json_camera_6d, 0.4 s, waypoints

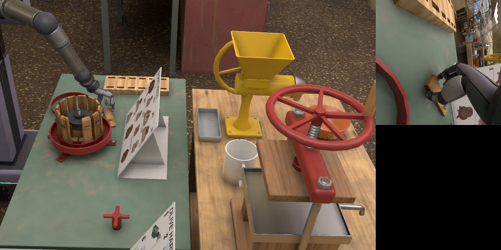R -373 -70 2059, 6 96 26, 95 -13 27, 19, tips 13 16 104, 13 59 105, 5 37 56, -9 35 50. Base. Camera 1225, 6 -79 -60
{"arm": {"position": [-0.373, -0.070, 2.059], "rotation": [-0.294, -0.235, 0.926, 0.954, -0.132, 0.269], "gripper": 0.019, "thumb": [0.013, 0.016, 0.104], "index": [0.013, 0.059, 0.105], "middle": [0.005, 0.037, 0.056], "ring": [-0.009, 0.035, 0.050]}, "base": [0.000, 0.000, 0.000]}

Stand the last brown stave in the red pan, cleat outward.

{"arm": {"position": [-0.378, -0.105, 2.106], "rotation": [-0.135, -0.365, 0.921, 0.990, -0.020, 0.137], "gripper": 0.005, "thumb": [0.013, 0.021, 0.103], "index": [0.014, 0.055, 0.105], "middle": [0.005, 0.037, 0.056], "ring": [-0.009, 0.035, 0.050]}, "base": [0.000, 0.000, 0.000]}
